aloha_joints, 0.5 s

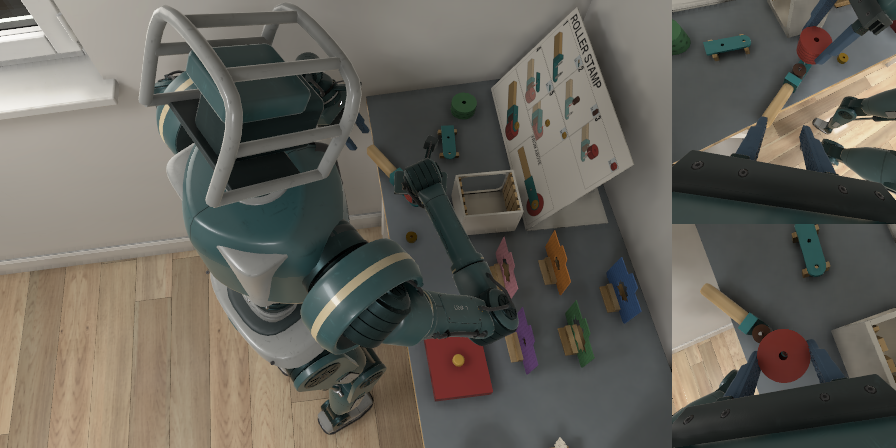R joints 40 20 -73 104 -147 75 26, 395 33 66, 27 30 -92, 75 -66 0, 62. L joints -5 51 -13 118 -109 68 -45, 363 218 97, 20 -54 -81, -94 -34 0, 46. Torso joints 486. Base. Camera -109 -446 1270, 22 39 -89, 79 -60 -7
[-0.087, 0.883, -0.226, 2.059, -1.900, 1.179, -0.781, 0.42, 0.700, 0.341, -1.282, 1.818, -2.558, 1.317, 0.461, 0.56, 0.486, 0.000, 0.000, 0.000]

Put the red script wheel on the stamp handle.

[-0.086, 0.883, -0.226, 2.060, -1.900, 1.179, -0.781, 0.42, 0.683, 0.340, -1.293, 1.790, -2.575, 1.284, 0.454, 0.47, 0.486, 0.000, 0.000, 0.000]
